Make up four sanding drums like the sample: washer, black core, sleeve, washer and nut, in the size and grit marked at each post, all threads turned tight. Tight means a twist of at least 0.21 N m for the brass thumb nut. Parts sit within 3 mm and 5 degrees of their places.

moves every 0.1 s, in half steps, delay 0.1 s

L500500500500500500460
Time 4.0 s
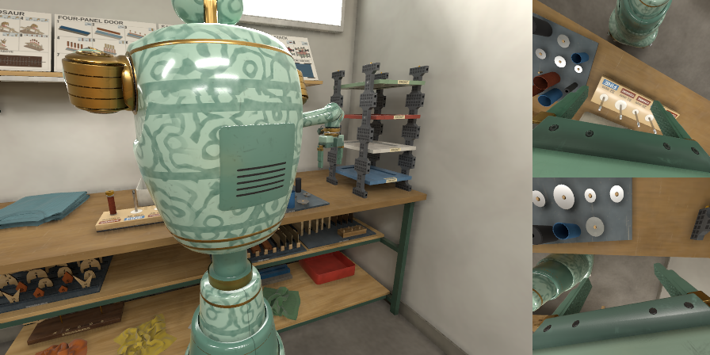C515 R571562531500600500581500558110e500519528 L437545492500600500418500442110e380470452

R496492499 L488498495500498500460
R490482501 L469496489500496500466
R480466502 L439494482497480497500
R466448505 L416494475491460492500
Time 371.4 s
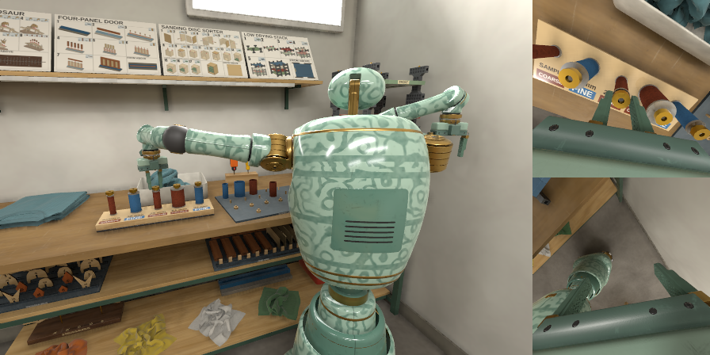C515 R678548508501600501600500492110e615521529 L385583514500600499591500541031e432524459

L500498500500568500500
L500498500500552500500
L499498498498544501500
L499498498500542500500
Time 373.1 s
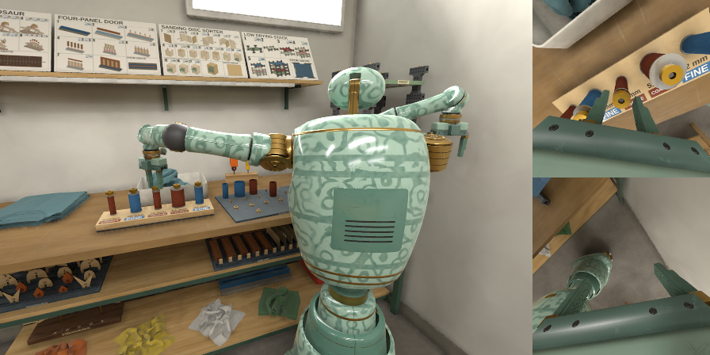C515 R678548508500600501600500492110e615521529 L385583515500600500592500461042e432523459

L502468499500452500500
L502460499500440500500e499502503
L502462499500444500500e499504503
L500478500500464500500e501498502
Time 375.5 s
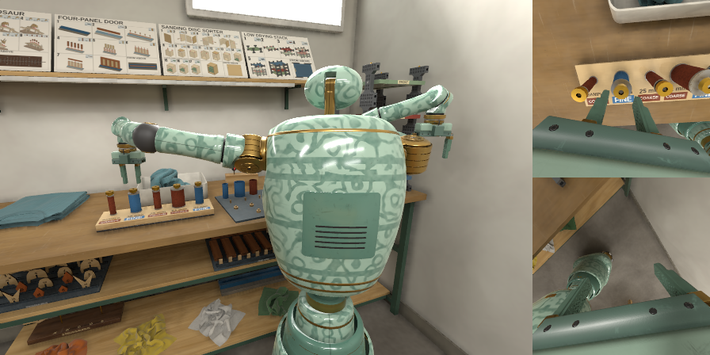C515 R658549500500600501600500492110e595521522 L366575507500600499600500505042e413522452

hold
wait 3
L499516498500514500496
L501534496500528500500
L501540497502532499500
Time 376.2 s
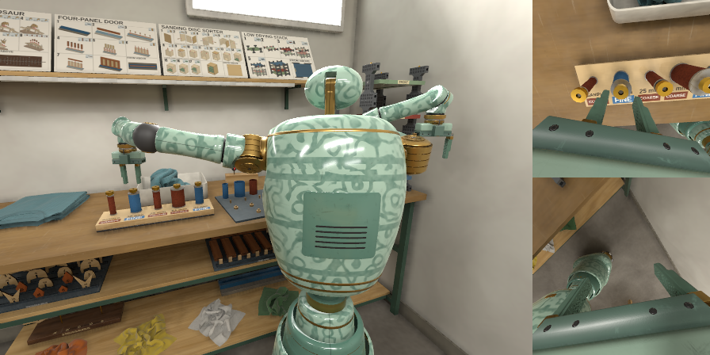C515 R658548500500600501600500492110e595521522 L366577507500600499600500498037e413523452

L499532498502528499500
L500522500500518500500
L500512500500508500462
hold
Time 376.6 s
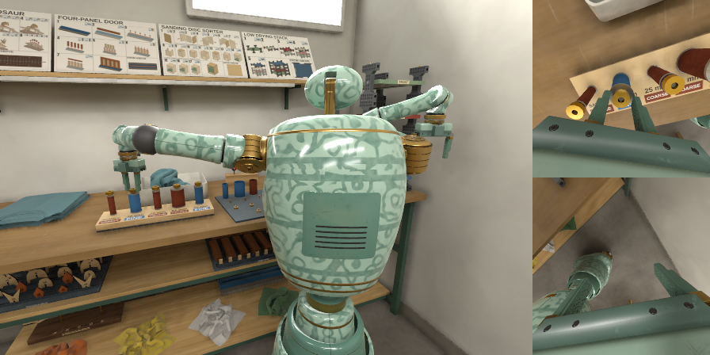C515 R658548500500600501600500492110e595521522 L365583507500600500598500481029e413524452

hold
hold
L502502499500506500500
L502502499500534500500
L502502499500566500500
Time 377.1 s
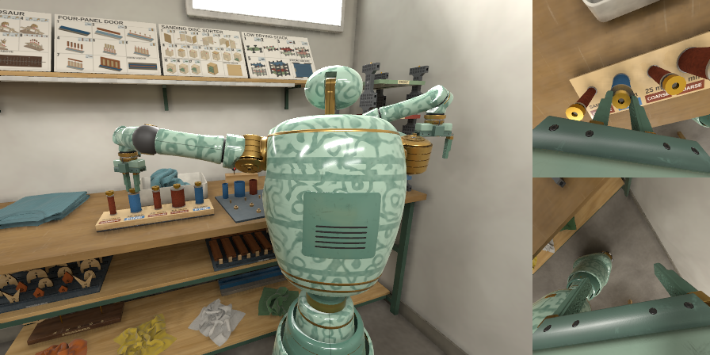C515 R658549500500600501600500492110e595521522 L365583507500600500598500478029e413523451

L502502499498582501500
L502500499498584501500
L502500499500584500500e499502498
L502500499500580500500
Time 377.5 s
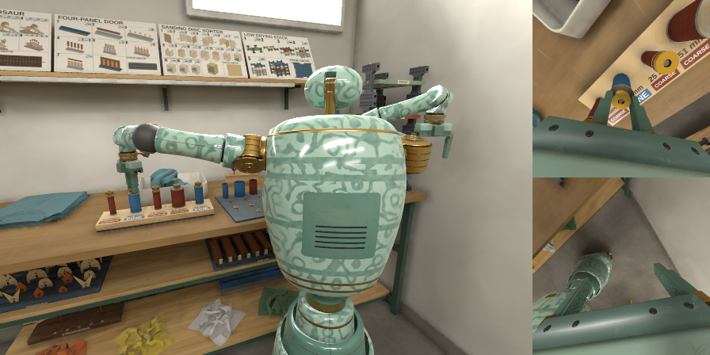C515 R658548500501600501600500492110e595521522 L365583507500600500570500429030e413523451

L502498499500568500500
L500498500498552501500
L499498498500544500500
L500498500500542500500
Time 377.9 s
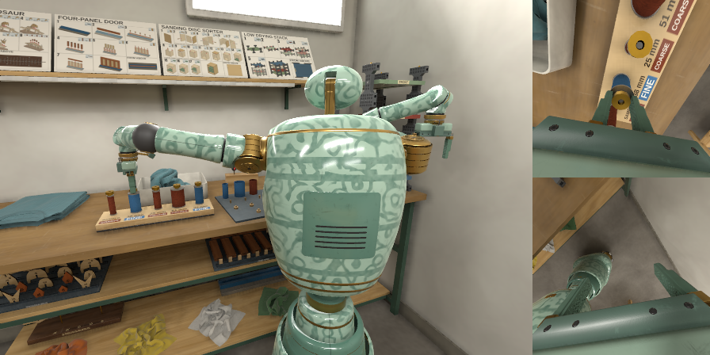C515 R658548500500600501600500492110e595521522 L366584507500600500533500405030e413522452

L500498500500540500500
L502498499500542500500
L502498499500542500500
L500498500500538500500
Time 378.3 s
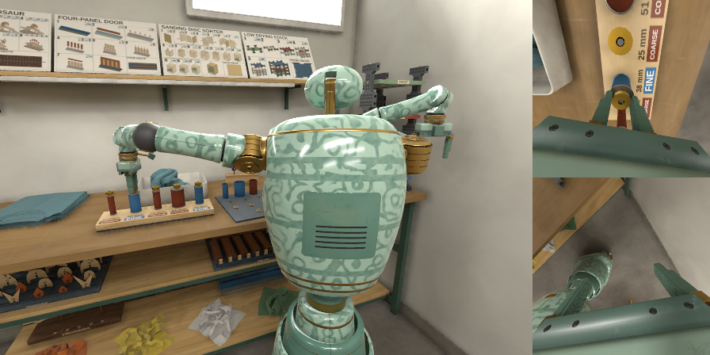C515 R658548500500600501600500492110e595521522 L366584507500600500504500400031e413521452

L500498500500524500500
L500500500500510500500
hold
hold
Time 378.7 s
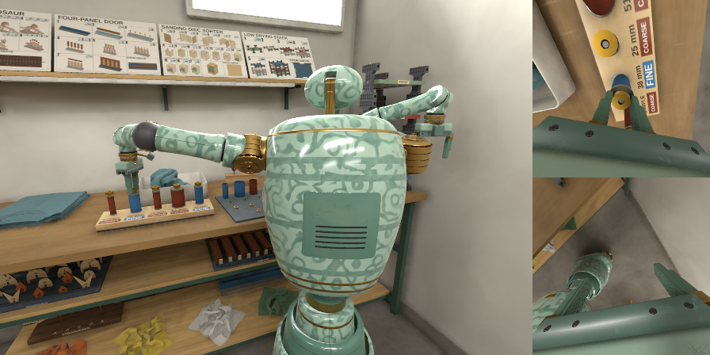C515 R658548500500600501600500492110e595521522 L366583507500600500489500401030e413521452

L500500500500500500512
hold
hold
hold
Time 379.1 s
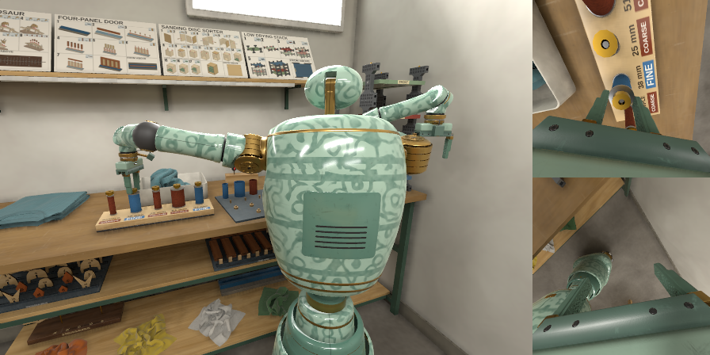C515 R658548500500600501600500492110e595521522 L366584507500600500489500401042e413521452

L499496498
L499482498
L503464497500500500540e501494496
L520444491500500500540e506480479
L539434483500500500540e511462463
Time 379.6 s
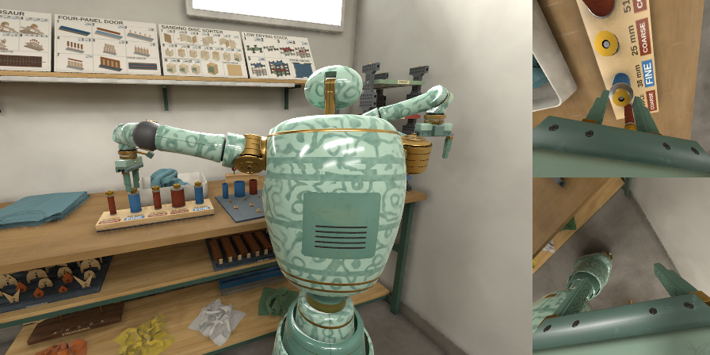C515 R658548500501600501600500492110e595521522 L366579507500600500489500401062e414519450

L561438474500500500533e517454444
L577450466e521460430
L584458462e525466429
L584458462e526470433
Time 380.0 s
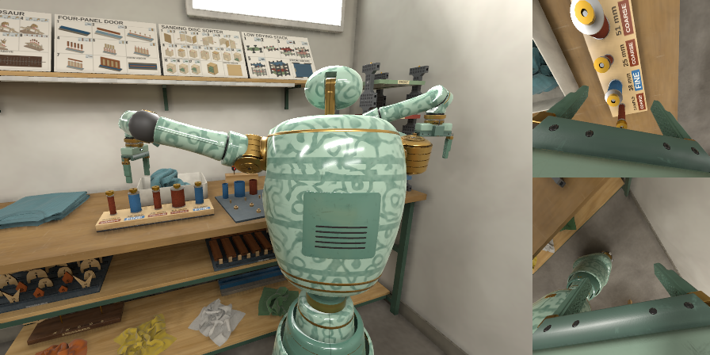C515 R658548500501600501600500492110e595521522 L379567501499600500489500401110e418511437

L584458462e528472438
L582460463e528476445
L566468470
L546478481
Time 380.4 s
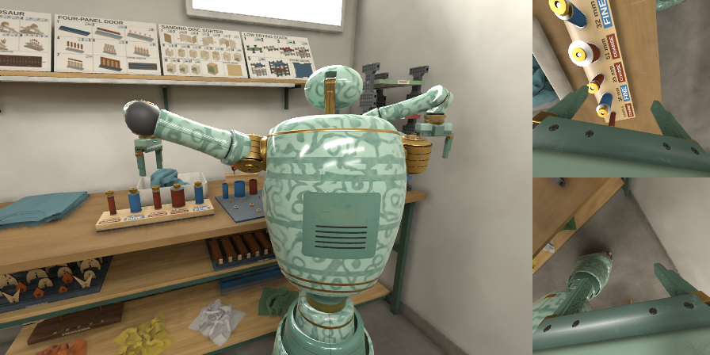C515 R658548500501600501600500492110e595521522 L396558494499600500489500401110e424506425

L524490490
hold
hold
hold
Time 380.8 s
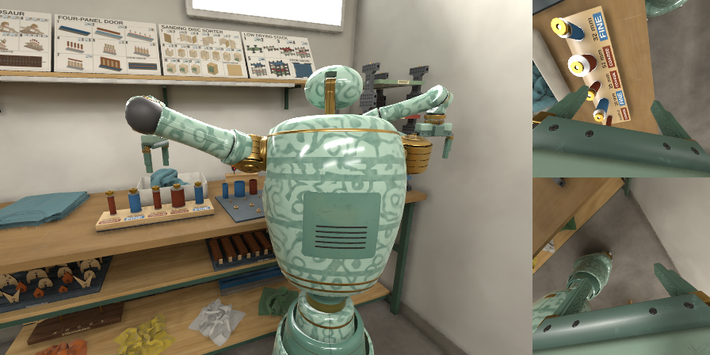C515 R658548500501600501600500492110e595521522 L400556492499600500489500401110e425505424

hold
hold
hold
hold
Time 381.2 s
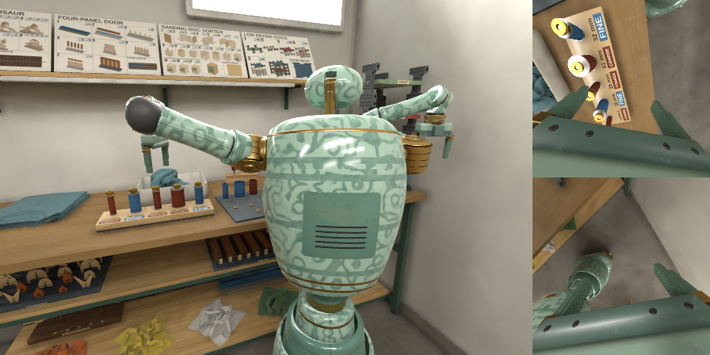C515 R658548500500600501600500492110e595521522 L400556492500600500489500401110e425505424

hold
hold
hold
hold
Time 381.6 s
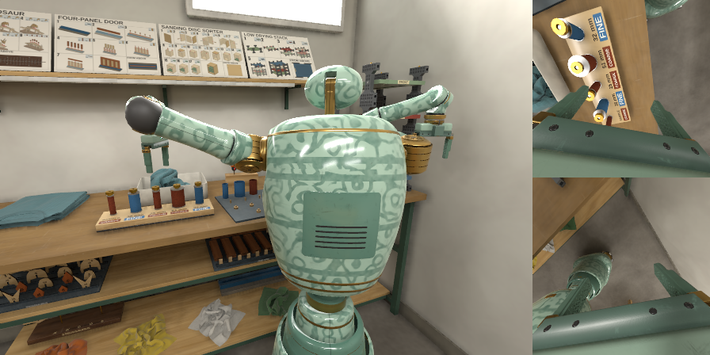C515 R658548500500600501600500492110e595521522 L400556492500600500489500401110e425505424

done
